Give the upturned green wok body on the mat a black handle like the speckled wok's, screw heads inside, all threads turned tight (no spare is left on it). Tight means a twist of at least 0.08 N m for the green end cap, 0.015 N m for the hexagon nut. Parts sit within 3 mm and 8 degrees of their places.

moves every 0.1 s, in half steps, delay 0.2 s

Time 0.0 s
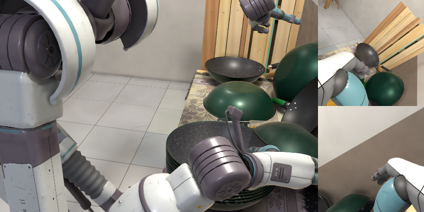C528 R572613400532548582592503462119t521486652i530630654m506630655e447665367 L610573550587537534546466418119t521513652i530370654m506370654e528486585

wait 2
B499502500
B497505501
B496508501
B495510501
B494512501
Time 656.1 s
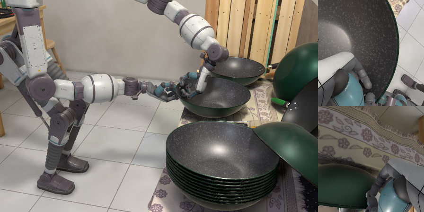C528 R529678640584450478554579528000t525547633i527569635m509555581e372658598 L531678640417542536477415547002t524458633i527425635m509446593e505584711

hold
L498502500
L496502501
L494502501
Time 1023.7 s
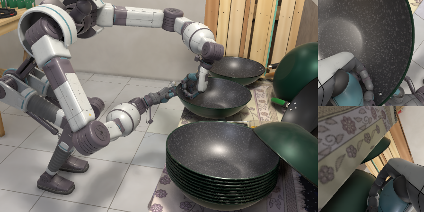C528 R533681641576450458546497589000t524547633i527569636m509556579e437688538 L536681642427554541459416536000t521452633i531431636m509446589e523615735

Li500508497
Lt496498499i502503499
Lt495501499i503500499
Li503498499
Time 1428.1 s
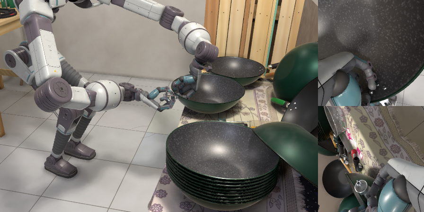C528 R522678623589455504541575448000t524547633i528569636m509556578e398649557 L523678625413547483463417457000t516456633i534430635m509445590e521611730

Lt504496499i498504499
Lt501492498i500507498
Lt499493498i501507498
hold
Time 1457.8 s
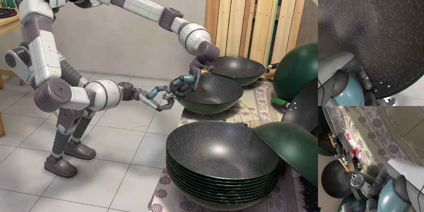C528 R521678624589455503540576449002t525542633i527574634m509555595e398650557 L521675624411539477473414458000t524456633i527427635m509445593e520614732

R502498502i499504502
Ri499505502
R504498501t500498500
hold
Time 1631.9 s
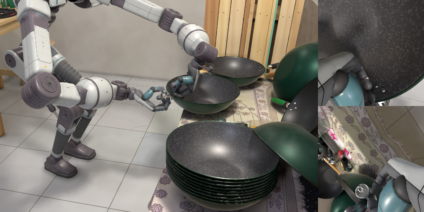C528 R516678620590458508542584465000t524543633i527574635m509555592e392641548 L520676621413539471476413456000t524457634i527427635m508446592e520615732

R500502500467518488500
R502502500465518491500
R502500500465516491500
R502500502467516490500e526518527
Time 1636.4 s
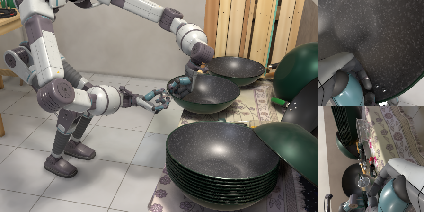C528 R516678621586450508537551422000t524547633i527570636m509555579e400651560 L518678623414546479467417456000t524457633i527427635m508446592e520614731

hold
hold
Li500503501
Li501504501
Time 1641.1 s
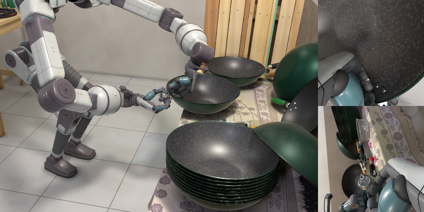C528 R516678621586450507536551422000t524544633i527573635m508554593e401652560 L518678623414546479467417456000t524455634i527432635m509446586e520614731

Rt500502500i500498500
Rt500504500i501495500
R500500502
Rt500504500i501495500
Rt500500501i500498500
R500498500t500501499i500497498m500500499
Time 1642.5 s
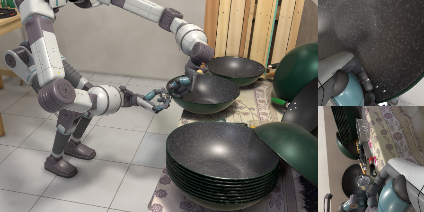C528 R516678621586450507536551422000t524547633i527570635m509554585e401652560 L518678623414546479467417456000t524455634i527432635m509446586e520614731

R498498502526488507500 Lm500499499
R498498500535484509500 Lt501497499
R500500500535484509500
R500500500535484509500
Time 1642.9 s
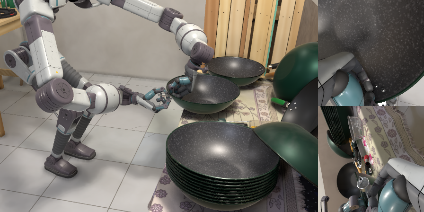C528 R516678622587452505539565435000t524547633i527570635m509554582e398650557 L518678622414546479467417456000t524454633i528434634m509445585e520614731

R500498500535482509500m500501499e484472469
R498498500533482510500
R498498500533482510500t501503498
R500498498533482510500t501504498i501496499m500500499
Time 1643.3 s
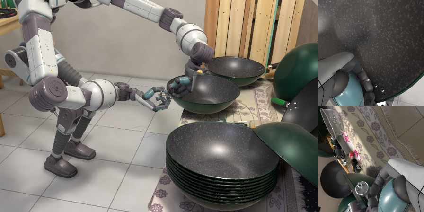C528 R516678622590456504541581459000t524546633i527569635m509555581e394645552 L518678623414546479467417456000t524454634i528434634m509445585e520614731

R500498498530484508500t501505498i501495498m500500498
R500498498520490506500t502506497
Rt502507497i501494497
Rt502507496i501493496m500501499
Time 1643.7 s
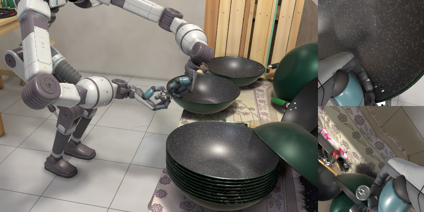C528 R516677622592460505540590481000t523546633i527570636m509555580e390641547 L518678622414546479467417456000t524454634i528434634m509445585e520614731

hold
L500500500
hold
hold
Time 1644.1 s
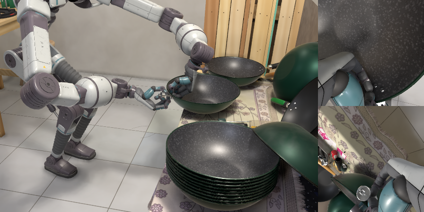C528 R516677622592460505540590481000t523546633i527570636m509556579e390641546 L518678623414546479467417456000t524454633i528434634m509445585e520614731

hold
hold
hold
Rt502504498i501496498 Li500501500
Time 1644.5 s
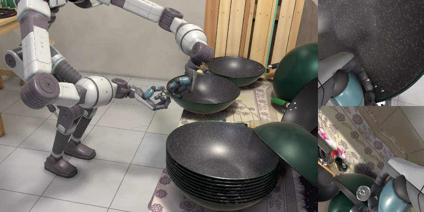C528 R516677622592460505540590481000t523546633i527570636m509556579e390640546 L518678623414546479467417456000t524454633i528434634m509445585e520614731

Rt500501500i500499500
Rt500499500i500501500
hold
Rt500498500i500502500
Rt500497500i499503500m500499502 Lt500498499
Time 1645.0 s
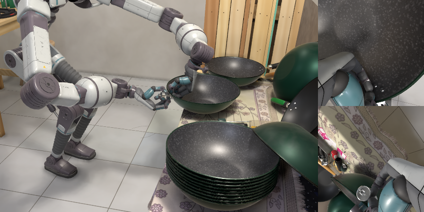C528 R516677622592461505540590481000t523546633i527570636m509556579e390641546 L518678623414546479467417456000t524453633i528435634m509445585e520614731

Rt501498500m500499507
Ri500502500
R500500500496502499500t501500500m500500507
R498502500485508495500m500500507
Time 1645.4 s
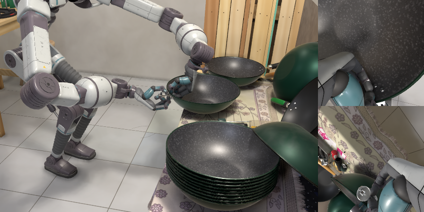C528 R516677622592460505540590481001t523543633i527573636m509555583e390640546 L518678623414546479467417456000t524453633i528435634m509445585e520614731

R498502500476512493500m500499506
R500502500472514493500
R502502500472514493500m500500502
R500502500472514491500
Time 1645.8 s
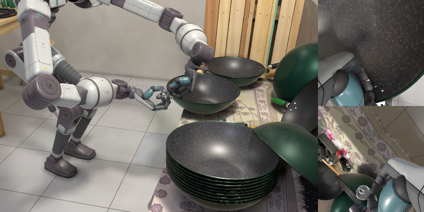C528 R516678622591458505541585468000t524543633i527574636m509554591e392644550 L518678623414546479467417456000t524453633i528435634m509445585e520614731

R500502500472514491500
R500502500472514491500
R502502500472514491500e521516524
R502500500472516491500
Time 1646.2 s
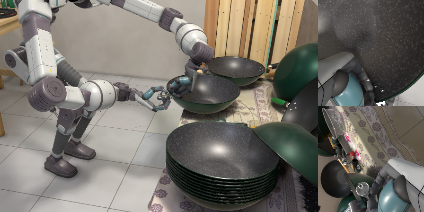C528 R516678622589455506541573446001t524543633i527574636m509555592e395649555 L518678623414546479467417456000t524453633i528435634m509445585e520614731

R504500499474516491500
R502502500474514493500
R502500500478510494500
R502498502489506496500
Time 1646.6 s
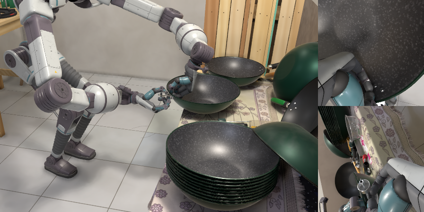C528 R516678622587451506538558428001t524543633i527574636m509555592e399652560 L518678623414546479467417456000t524453633i528435634m509445585e520614731

hold
R500500500
R500500500500500500500
R500500500
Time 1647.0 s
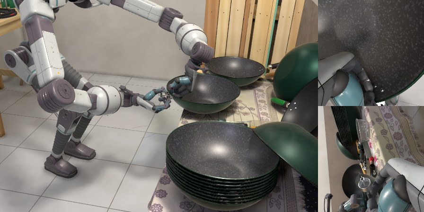C528 R516678622586449506536551422001t524543633i527574636m509555592e400653561 L518678623414546479467417456000t524453633i528435634m509445585e520614731

hold
R500500502 L502500500m500500501
R500500508500502500500 L504498501t500500499i499497501m500500503
R500500510500504500500 L505496503499500504500t500502500i499494501m500502505
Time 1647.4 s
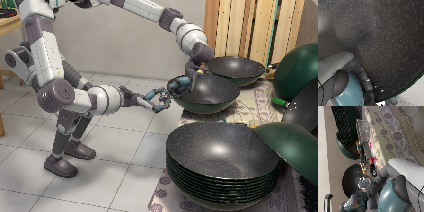C528 R516678622586449507536551422001t524543633i527574636m509555592e400653561 L518678623414546479467417456000t524453633i528435634m509445585e520614731

L502492508494500511500t500503500i499493501m500501505
L500492510494500511500m500501504
L501494506497500507500
Lt500501500m499499502
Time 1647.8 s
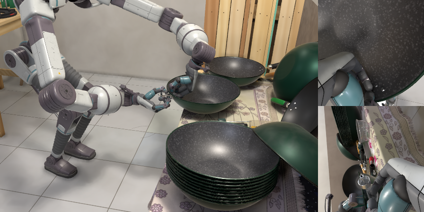C528 R516678623586449505535551421001t524543633i527574636m509555592e400654563 L518676624411540477471414458000t524455633i527428635m509447591e520615733

hold
hold
hold
R502502500t500503500i500496500
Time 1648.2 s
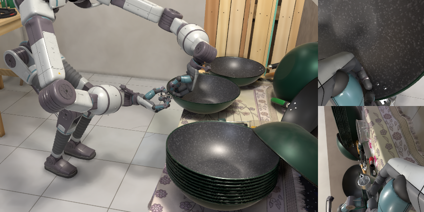C528 R516678623586449505535551421001t524543633i527574636m509555592e400654563 L518676624411539477472413458000t524456633i527427636m508446593e520615733

Rt500505500i500494500
hold
Rt500504500i500499499
Rt500500499i500498498
Rt501503498i501495497m500500498
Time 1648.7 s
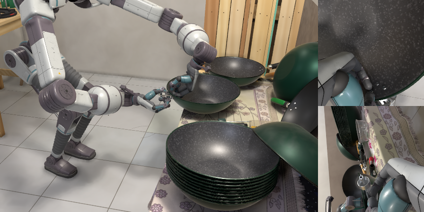C528 R516678623586449505535551421000t524546634i527570637m509555592e400654563 L518676624411539477472414458000t524456633i527427636m508446593e520615733

Rt501505497i501492497m500499496
Rt501506497i501493497
Ri501493497m500500496
Rt501507496m500500496
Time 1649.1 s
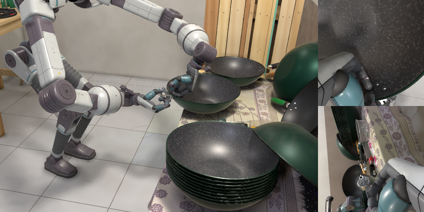C528 R517678623586449505535551421000t524546633i527569636m509554590e400654563 L518676624411539477472414458000t524456633i527427636m508446593e520615733

Rm500500496
Rt502507496m500500496
hold
Rm500500496
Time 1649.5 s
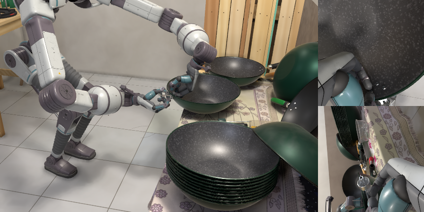C528 R517678623586449505535551421000t524546633i527569636m509554585e400654563 L518676624411539477472414458000t524456633i527427636m508446593e520615733

hold
R500500502507498503500m500501497
R501498504517494505500
R499498504522490506500e495488483
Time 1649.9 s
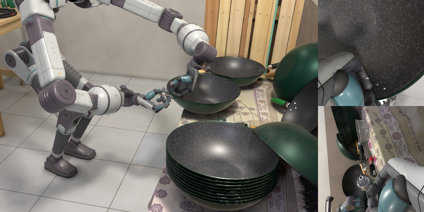C528 R517678623586449505535552422000t524546633i527569636m509554581e400654563 L518676624411539477472414458000t524456633i527427636m508446593e520615733

R498498502524488505500
R500498502517490505500
R500498500509496502500
hold
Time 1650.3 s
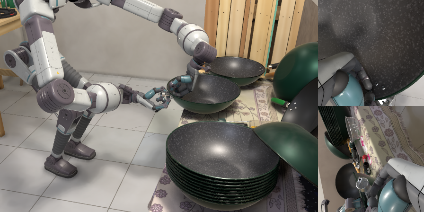C528 R516678624588452503538565434000t524546633i527569636m509555580e398652559 L518676624411539477472414458000t524456633i527427636m508446593e520615733

hold
hold
R500500500500498500500
R500500502509496502500
R501498504519492504500
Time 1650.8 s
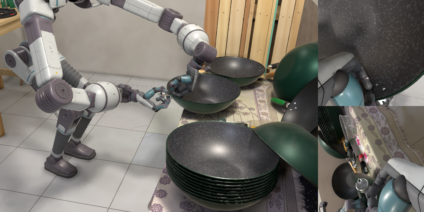C528 R516678624588453503538566436000t524546633i527569636m509555580e398652559 L518676624411539477472414458000t524456633i527427636m508446593e520615733

R501498504524488505500
R500498502524488505500
R500498500515494503500
hold
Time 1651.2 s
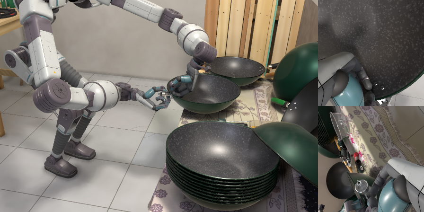C528 R517678624589455502540576448000t524546633i527569636m509555580e396650556 L518676624411539477472414458000t524456633i527427636m508446593e520615733

hold
hold
L501506504503504493500
L502510508505508487500
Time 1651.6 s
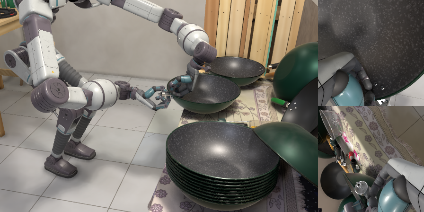C528 R517678624589455502540578452000t524546633i527569636m509555580e395650556 L518676624411539477472414458000t524456633i527427636m508446593e520615733

L499508506504508489500
L496504501
L494504499
L496502499
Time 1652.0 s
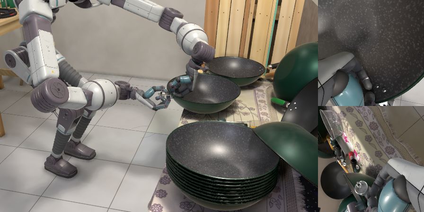C528 R517678624589455502540578452000t524546633i527569636m509555580e395650556 L518678625413546483465417457000t524456633i527427636m508446593e520614732

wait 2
L498500500
hold
Lt500501501
hold
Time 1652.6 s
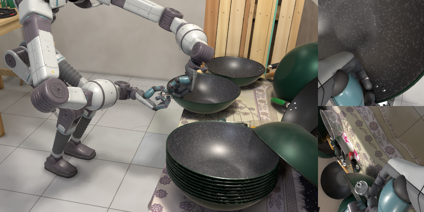C528 R517678624589455502540578452000t524546633i527569636m509555580e395650556 L518678625413546483465417457000t524457633i527427635m508446593e520614732

Lt500499501i500502500
Lt500495500i500505500
hold
Lt500500499i500505500
Lt500499499i500501499
Lt501497498i501502498m500500498
Lm501501496
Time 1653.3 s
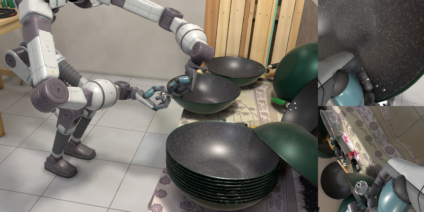C528 R517678624589455502540578452000t524546633i527569636m509555580e395650556 L518678625413546483465417457000t524455634i527432636m508446593e520614732

hold
Lm500500496
Lm500500496
Lm500500496
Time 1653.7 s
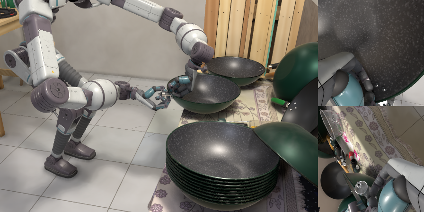C528 R517678624589455502540578452000t524547633i527569636m509555580e395650556 L518678625413546483465417457000t524455633i528432635m509446588e520614732

hold
Lm500499498
hold
hold
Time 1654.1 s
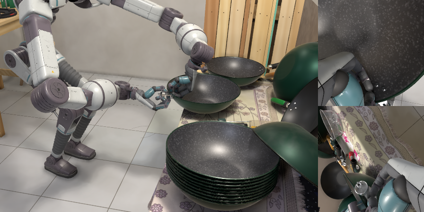C528 R517678624589455502540578452000t524547633i527569636m509555580e395650556 L518678625413546483465417457000t524455633i528432635m509445584e520614732

R502498500511496502500
R502498500522490506500
R500498500524488505500 Lm500500499
R500498500524488505500 Li500502500
R502498500526488507500e491478477
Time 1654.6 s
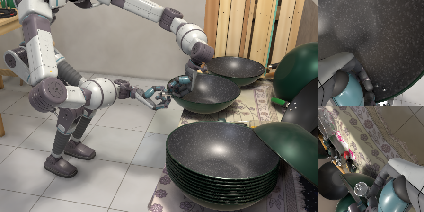C528 R517678624590457501540584464000t524546633i527569636m509555580e393648553 L518678625413546483465417457000t524455633i528432635m509445584e520614732

R500498498524490505500
R500498500513492504500
hold
hold
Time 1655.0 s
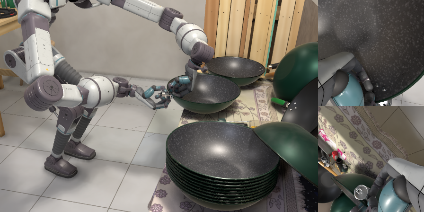C528 R517678624592460501539590480000t524546633i527569636m509555580e391644550 L518678625413546483465417457000t524455633i528432635m509445583e520614732

R502500500500500500500t501504498i501495497m500501499
Rt500501499i500498499m500500499
Rt500499500i500501500m500499500
Rm500499501
Rt500499500i500502500
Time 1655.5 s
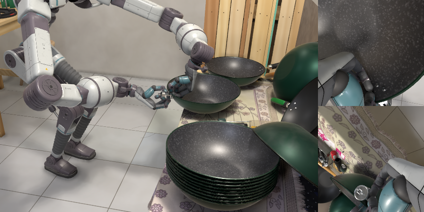C528 R517678624592460502539590480000t524546633i527569636m509555579e391644549 L518678625413546483465417457000t524455633i528432635m509445583e520614732

Rt500498500
Rt500497500i499503500
Ri499503500m500500503
Rt501499501m500500507
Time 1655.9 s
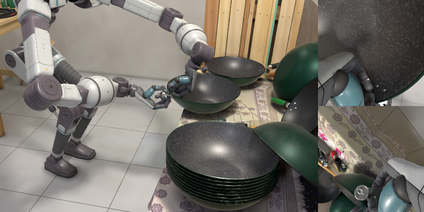C528 R517678624592460502539590480000t524544633i527571636m509555580e391644549 L518678625413546483465417457000t524455633i528432635m509445583e520614732

Rt501500500m500500507
R500500500498502500500i500500499m500500508
R500502500489506496500m500500506
R498504502478510494500m500500503
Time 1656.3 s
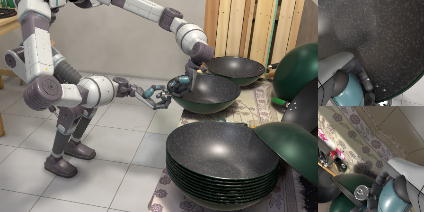C528 R517678624592460502539590480001t524543633i527574636m509555587e391644549 L518678625413546483465417457000t524455633i528432635m509445583e520614732

R498504502472514493500m500500502
R500502502470514494500m500500502
R500502500470514494500
R500502500472514493500e521514522
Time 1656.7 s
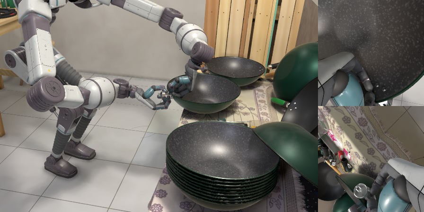C528 R517678624590457502540582460000t524543633i527573635m509554592e394648554 L518678625413546483465417457000t524455633i528432635m509445583e520614732

R500502500472514493500
R502500500472514493500
R502502500472514493500
R502500500472514493500
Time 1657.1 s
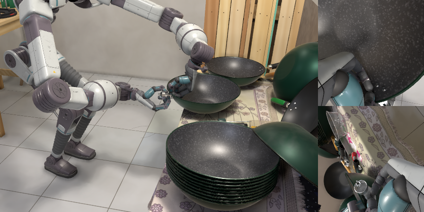C528 R517678624589454502539571441000t524543633i527573635m509554593e398651559 L518678625413546483465417457000t524455633i528432635m509445583e520614732

R502500500472514493500
R502500500474514493500
R502500500485510495500
Ri500500501
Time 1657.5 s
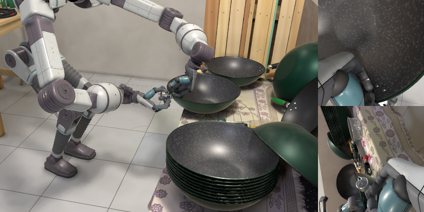C528 R517678624587451504534555424000t524543633i527573635m509554593e401655564 L518678625413546483465417457000t524455633i528432635m509445583e520614732

hold
hold
Rt500503500i500497500
Rt500505501i501495500
R500498500500498500500i501495500
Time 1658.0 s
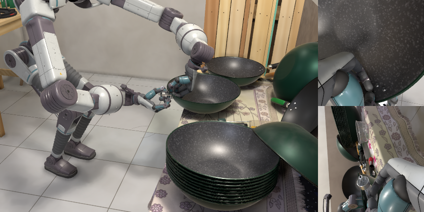C528 R517678624586450503533551421000t524544633i527572636m509554593e402655564 L518678625413546483465417457000t524455633i528432635m509445583e520614732

Rt500504500i501495500
Rt500500499i500498499
Rt500502498i500496497m500500498
Rt501505497i501494496m500499496
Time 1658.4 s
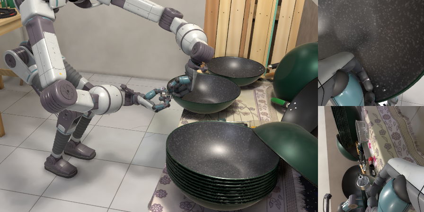C528 R517678624586450504533551421000t524547634i527569637m509554593e401655564 L518678625413546483465417457000t524455633i528432635m509445583e520614732

Rt501506497i501493496
R500500500t501507497m500500496
Rm500500496
Rm500500496
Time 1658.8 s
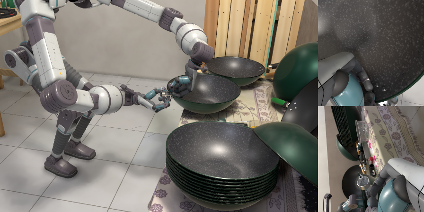C528 R517678624586450504533551421000t524547633i527569636m509554589e401655564 L518678625413546483465417457000t524455633i528432635m509445583e520614732

Ri502492496m500500496
R500500500502500500500
R500498500515494503500m500500496
R500498500528486507500t500505498i500494497m500500496e489484478
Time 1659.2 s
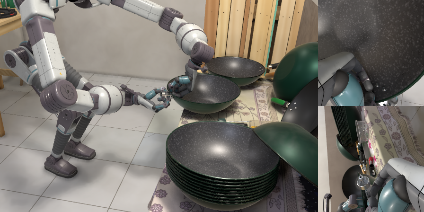C528 R517678624586450503533552421000t524547633i528569636m509554584e401655564 L518678625413546483465417457000t524455633i528432635m509445583e520614732

R500498500534484507500
R500498500534484507500m500501498
R500498502534482507500t501506497m500502498
R500498502534482507500i501494496
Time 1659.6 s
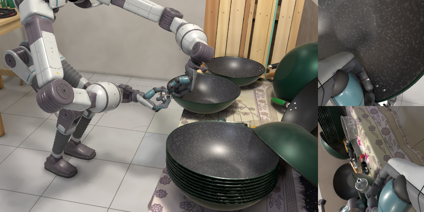C528 R517678624588453501538570439000t524546634i527569636m509554580e398652559 L518678625413546483465417457000t524455633i528432635m509445583e520614732

R500498500535482509500
R500498500533482510500i501493496
R500498500532484508500t501507496e484472469
R500498500532484506500
